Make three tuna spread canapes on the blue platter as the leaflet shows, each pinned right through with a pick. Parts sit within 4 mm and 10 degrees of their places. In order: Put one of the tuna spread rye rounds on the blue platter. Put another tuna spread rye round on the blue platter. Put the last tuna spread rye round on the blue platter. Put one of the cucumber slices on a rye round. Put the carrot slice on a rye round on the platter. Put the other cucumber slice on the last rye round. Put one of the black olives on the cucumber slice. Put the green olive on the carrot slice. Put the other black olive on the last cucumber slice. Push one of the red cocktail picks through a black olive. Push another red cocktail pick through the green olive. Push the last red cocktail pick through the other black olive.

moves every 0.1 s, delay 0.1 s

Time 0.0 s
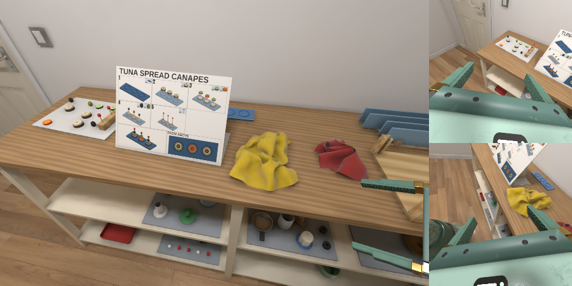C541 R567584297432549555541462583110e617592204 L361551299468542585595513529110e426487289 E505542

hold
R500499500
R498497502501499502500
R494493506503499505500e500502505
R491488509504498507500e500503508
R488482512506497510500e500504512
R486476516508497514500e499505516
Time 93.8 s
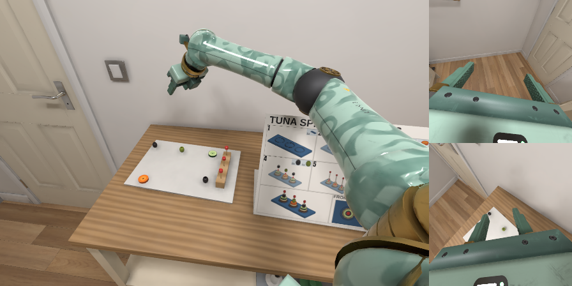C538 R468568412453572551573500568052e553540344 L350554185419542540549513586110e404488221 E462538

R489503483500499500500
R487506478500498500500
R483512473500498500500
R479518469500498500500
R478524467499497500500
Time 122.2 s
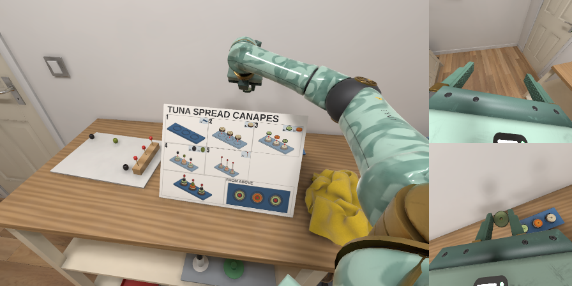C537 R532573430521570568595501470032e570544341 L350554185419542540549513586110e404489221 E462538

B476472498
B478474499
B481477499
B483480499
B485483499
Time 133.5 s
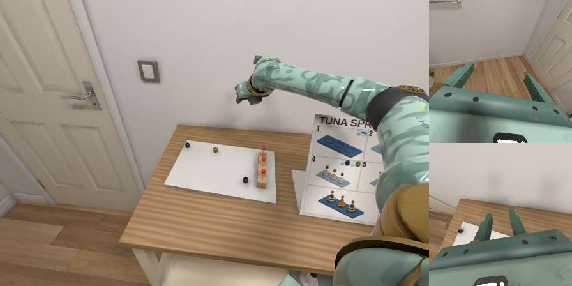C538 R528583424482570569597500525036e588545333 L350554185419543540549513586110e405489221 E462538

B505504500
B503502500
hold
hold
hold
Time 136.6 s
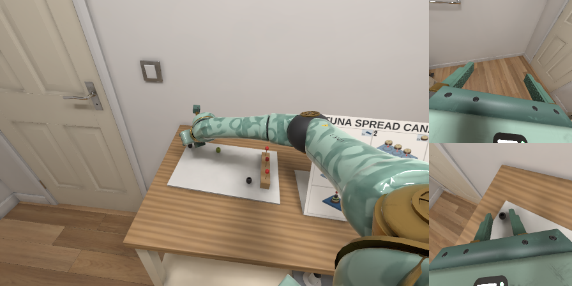C538 R475621411466570563588500547036e554563341 L350554185419542540549513586110e404489221 E462538

R497514507
R498516504
R500513501
R500509500
R500506500
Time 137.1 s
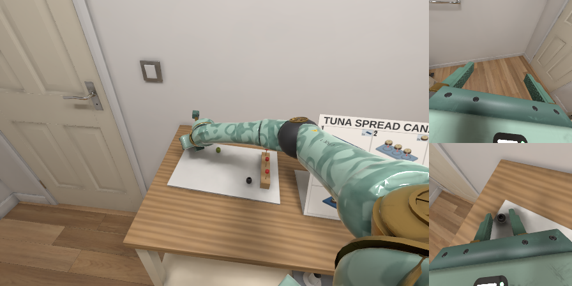C538 R474628414466570563588501547036e549566340 L350554185419543540549513586110e404489221 E462538

hold
hold
hold
R501500500501500500479
hold
hold
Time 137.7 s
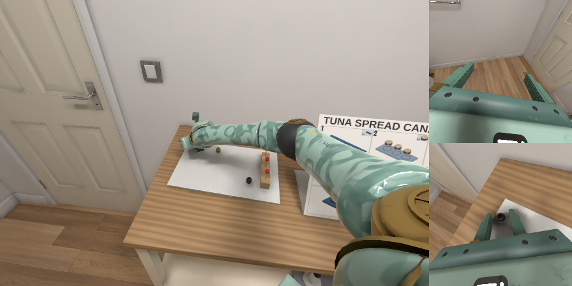C538 R474630414466569563588500547035e548567340 L350554185419542540549513586110e404489221 E462538

hold
R500496500
R500490500500500500496
R500482499
R500474499
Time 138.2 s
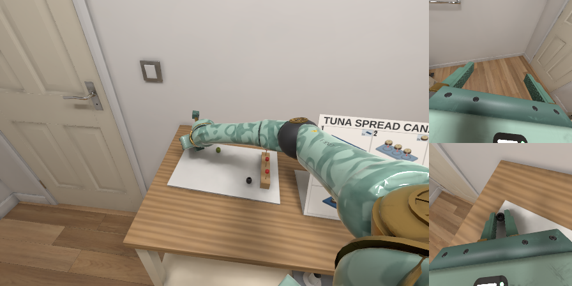C538 R474627414466569564588500547018e549566340 L350554185419542540549513586110e404488221 E462538

R501466500499499500500
R502457500499497500500
R503452499500496500500
R503450499500495500500
R504449499500494500500
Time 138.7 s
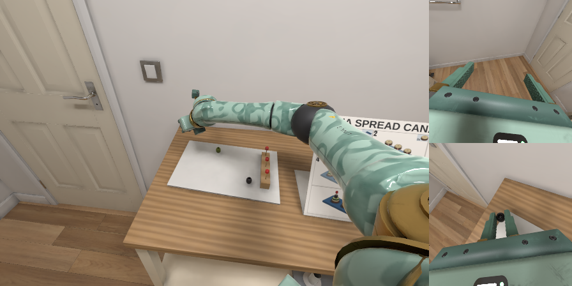C538 R475608414463569562586500551018e555557342 L350554185419542540549513586110e404488221 E462538

R506448499499493500500
R509449498499492500500
R512449497500493500500
R517452497500494500500
R521457497499495499500
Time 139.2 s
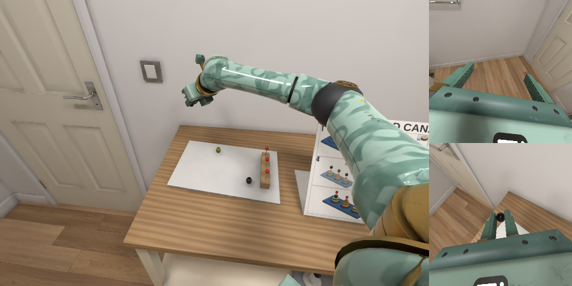C538 R480578413455569557578500562018e564546342 L350554185419542540549513586110e404488221 E462538

R525468497499496500500
R526480496500497500500
R523492497
R517499498e514496495
R510502499
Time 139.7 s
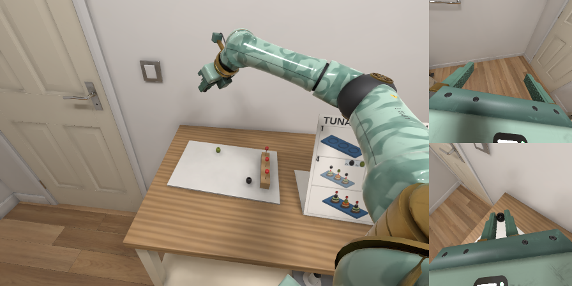C538 R492566411452569554575500566018e574541339 L350554185419542540549513586110e404489221 E462538

hold
hold
hold
hold
B498498500
R500500499 B495495500
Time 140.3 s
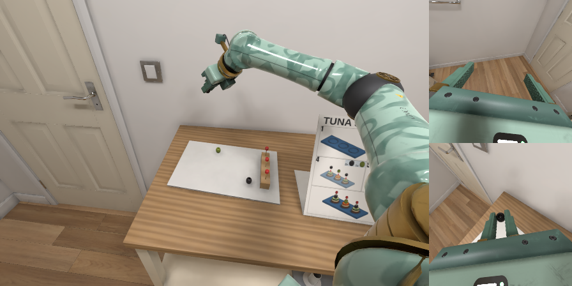C538 R494566411452570554575500566018e577541338 L350554185419543540549513586110e404489221 E462538

B493492500
B491490500
B489487500
B486485501
B484482501
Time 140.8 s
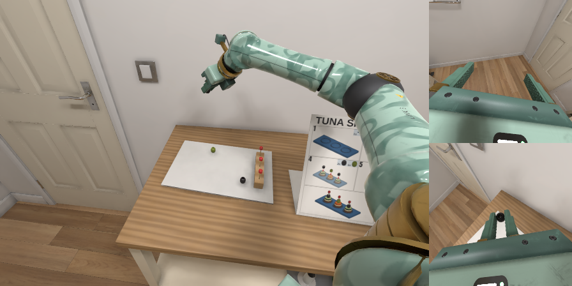C538 R494567411452570554575500566018e577541338 L350554185419543540549513586110e404489221 E462538

B482480500
B480478500
B478476501
B476473501
B475471500
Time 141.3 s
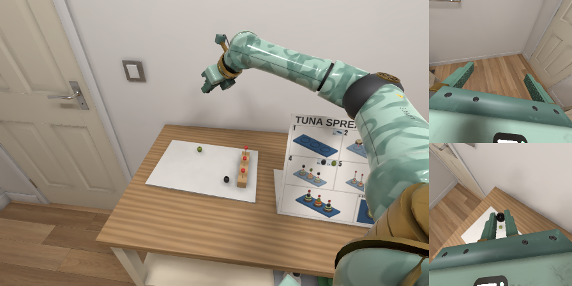C538 R494567411452570554575500566018e577541338 L350554185419543540549513586110e404489221 E462538

B473470500
B471469501
B470467501
B469465501
B468464501
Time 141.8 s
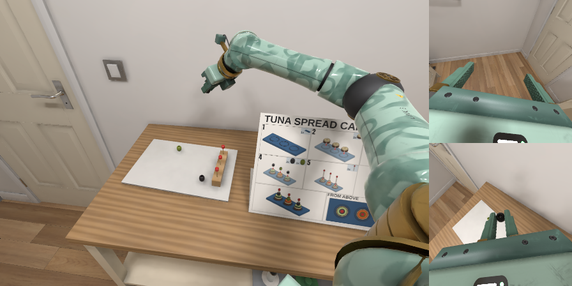C537 R494567411452570554575500566018e577541339 L350554185419543540549513586110e404489221 E462538

B467464500
B466463500
B466462501
B466461501
B465461501
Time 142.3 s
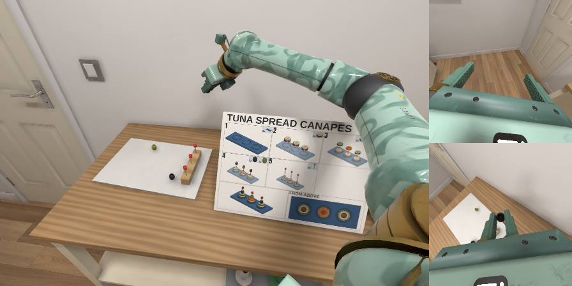C537 R494566411452569554575500566018e577541339 L350554185419542540549513586110e404489221 E462538

B465461501
B465461501
B465461501
B466462500
B466463500
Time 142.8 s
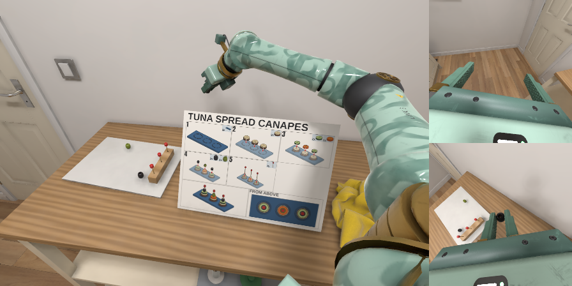C537 R494567411452569554575500566018e577541339 L350554185419542540549513586110e404489221 E462538

B467463501
B468464501
B469465501
B470467501
B471468501
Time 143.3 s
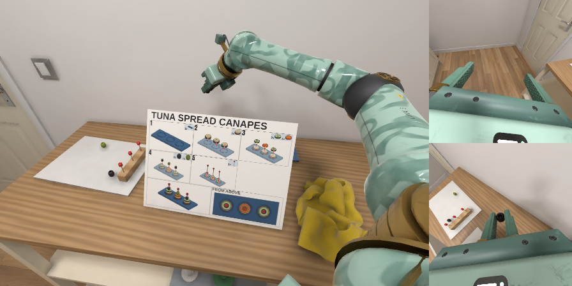C538 R494567411452569554575500566018e577541339 L350554185419542540549513586110e404489221 E462538

B473470500
B474472500
B476473501
B478475501
B480478500
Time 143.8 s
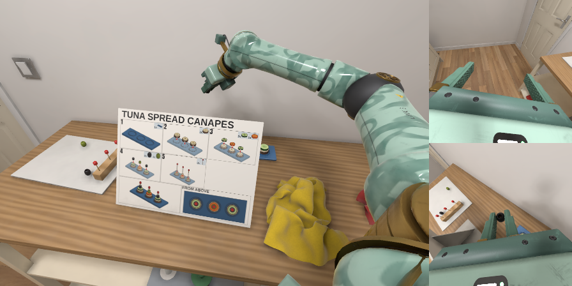C537 R494567411452569554575500566018e577541339 L350554185419542540549513586110e404489221 E462538

B482480500
B484482500
B486484500
B488487501
B490489501
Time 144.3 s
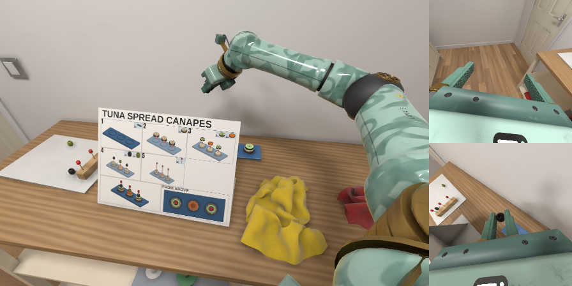C537 R494567411452569554575500566018e577541339 L350554185419542540549513586110e404489221 E462538

B493492500
B495495500
hold
hold
hold
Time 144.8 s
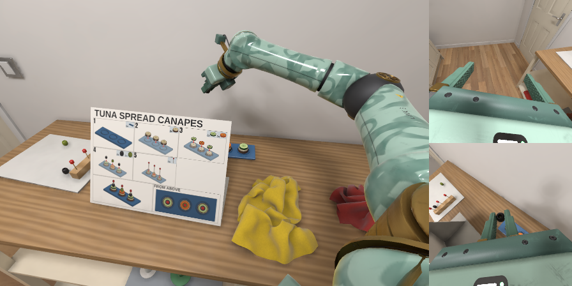C538 R494567411452569554575500566018e577541338 L350554185419542540549513586110e404489221 E462538

hold
hold
R503504498
R505510497
R507519497
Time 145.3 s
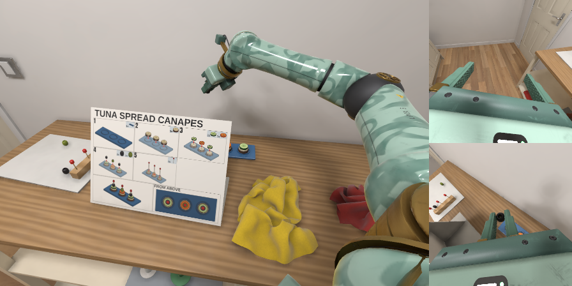C538 R494567411452569554575500566018e577541338 L350554185419542540549513586110e404489221 E462538

R507528497
R507537497500499500500
R506544496
R505548496
R505549497
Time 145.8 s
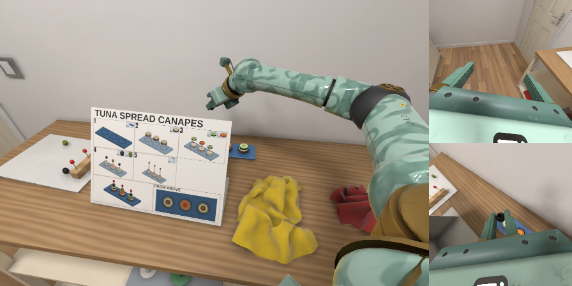C538 R498584409452570554574500567018e582546336 L350554185419542540549513586110e404489221 E462538

R505547497500499500500
R504545497
R503538498
R503530498
R502520499
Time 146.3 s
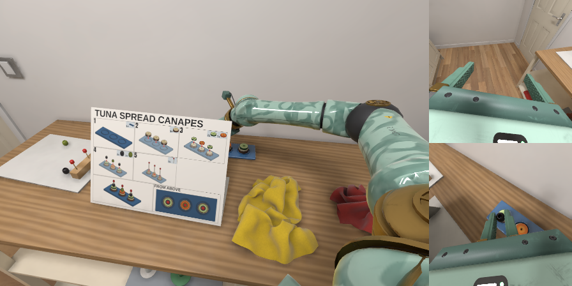C538 R500609408452570553574500567018e581554335 L350554185419543540549513586110e404489221 E462538

R501513499
R501506499
hold
hold
R495501506
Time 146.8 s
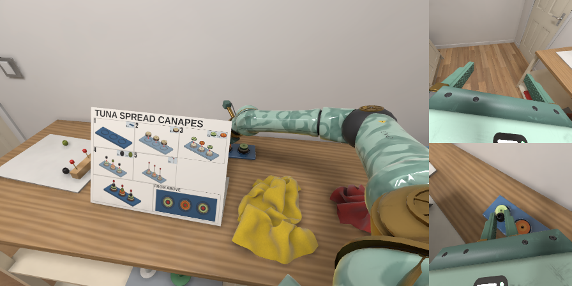C538 R500616408452570553574500567018e581556335 L350554185419542540549513586110e404489221 E462538

R490504511
R488508512e482503507
R490511510
R495512506
R499510502
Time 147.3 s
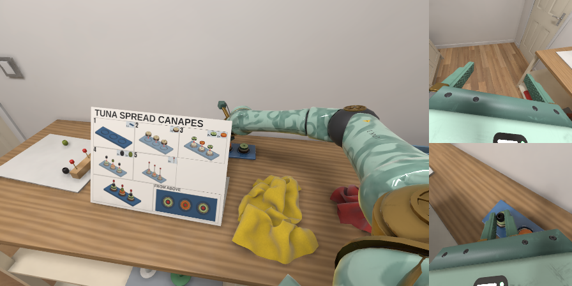C538 R496619412452570553574500567018e574558338 L350554185419543540549513586110e404488221 E462538

R500506500
R501503500500500500518
R500501500
hold
hold
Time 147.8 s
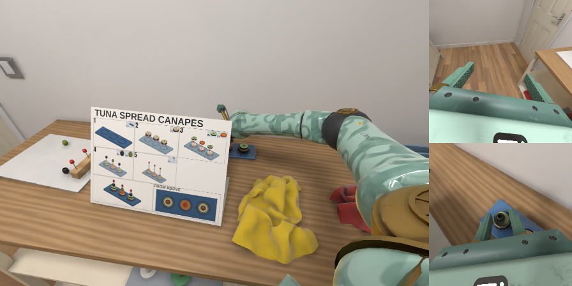C538 R495622413452570553574500567036e572559338 L350554185419542540549513586110e404488221 E462538

hold
hold
R500493500
R500486500
R501479499
R501471500
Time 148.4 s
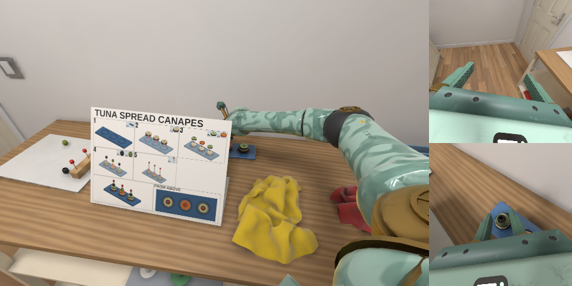C538 R495619413452570553574500567036e573558338 L350554185419542540549513586110e404488221 E462538

R500462501500502500500
R499455501500504500500
R499451501500506500500
R499449502500508501500
R498448503500509500500
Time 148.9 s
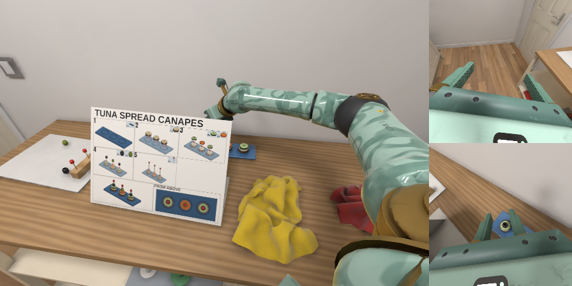C538 R495596414455569557578500562036e576551338 L350554185419542540549513586110e404488221 E462538

R496449503500509500500
R493452503500508500500
R492456504500507500500e486482505
R489464504500505500500
R487474505500503500500
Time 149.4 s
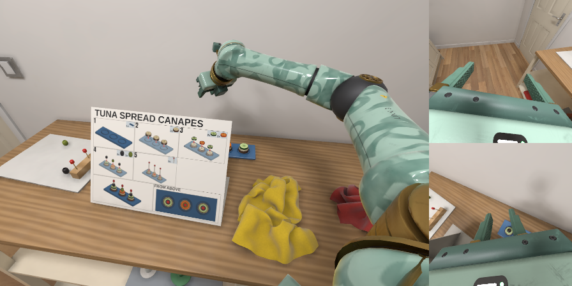C538 R492570416464569562587500550036e572543340 L350554185419542540549513586110e404489221 E462538

R488488504
R491498503
R495501502
hold
hold
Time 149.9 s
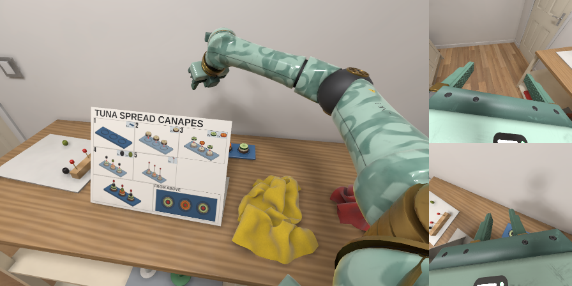C538 R487566417465570563587500549036e565540342 L350554185419542540549513586110e404489221 E462538

hold
B501501500
B503504500
B505507500
B507510500
B510512500
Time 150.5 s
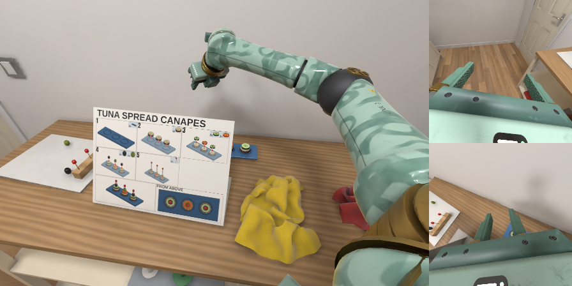C538 R487566417465569563587500549036e565540342 L350554185419542540549513586110e405489221 E462538

B512515500
B513518500
B515520499
B518522499
R500500500 B520525500
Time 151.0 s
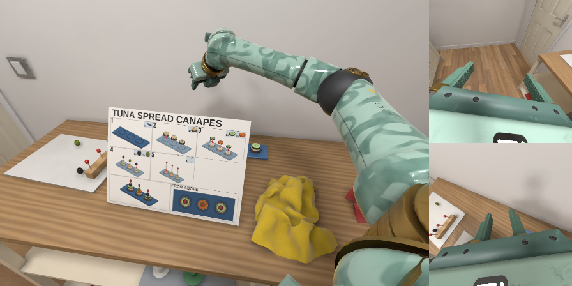C537 R487566417465569563587500549036e566540342 L350554185419542540549513586110e406489221 E462538

B521527500
B522529500
B523531500
B525533499
B527534499
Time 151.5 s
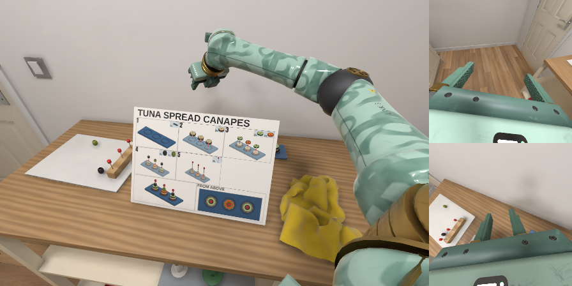C537 R487566417465569563587500549036e567540342 L350554185419542540549513586110e406489221 E462538

B527535500
B528536500
B529537500
B529538500
B529539499
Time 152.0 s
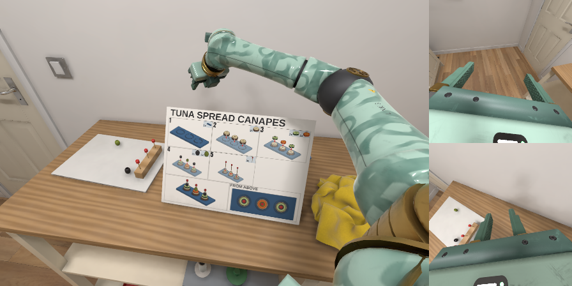C537 R487566417465569563587500549036e567540342 L350554185419542540549513586110e407489221 E462538

B530539499
B530538500
B530538500
B530538499
B529538499
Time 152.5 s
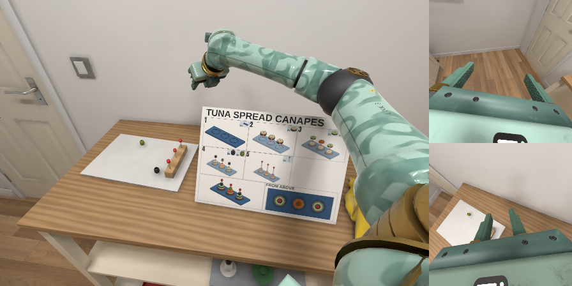C538 R487566417465569563587500549036e567540342 L350554185419542540549513586110e407489221 E462538

B528537500
B528536500
B527535500
B525533500
B524531499
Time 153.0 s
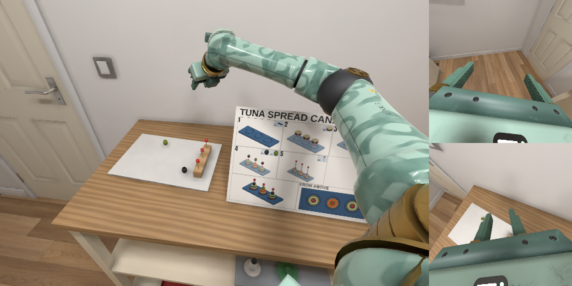C538 R487566417465570563587500549036e567540342 L350554185419543540549513586110e407489221 E462538

B523530499
B522528500
B520526500
B518524500
B517522500
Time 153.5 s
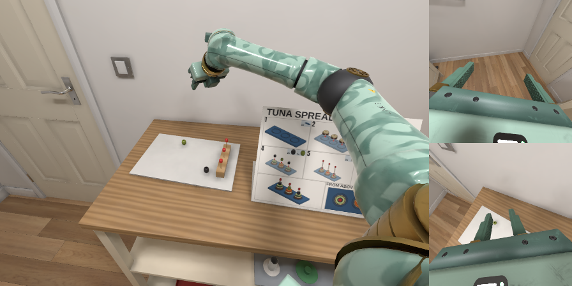C538 R487567417465570563587500549036e567540342 L350554185419543540549513586110e406489221 E462538

B515519500
B513516499
B511514499
B508511500
B506508500
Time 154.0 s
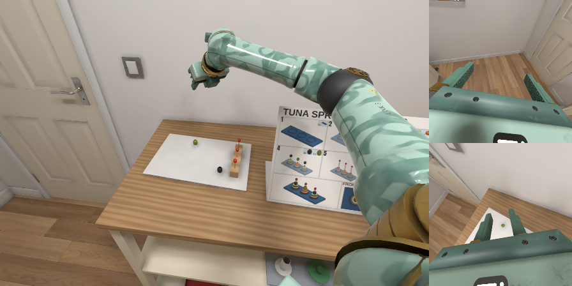C538 R487567417465570563587500549036e566540342 L350554185419543540549513586110e405489221 E462538

B504506500
hold
hold
hold
R500504500
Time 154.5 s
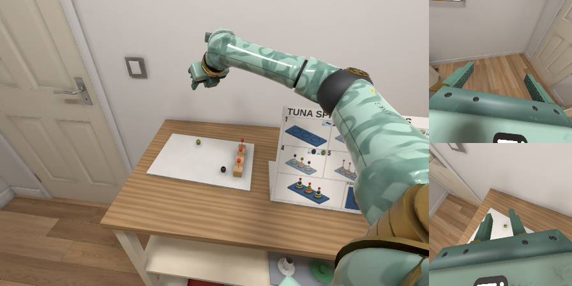C538 R487566417465569563587500549036e565540342 L350554185419543540549513586110e404489221 E462538

R497511499
R496519499
R497525499
R498532500
R498539499
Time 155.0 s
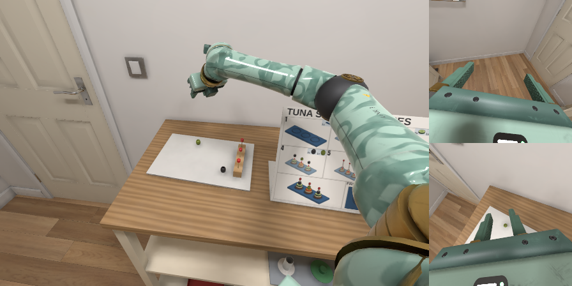C538 R486576417465570563587500548036e565543342 L350554185419542540549513586110e404489221 E462538

R498543499
R498544499500501500500
R498544499
R499543499
R499542499
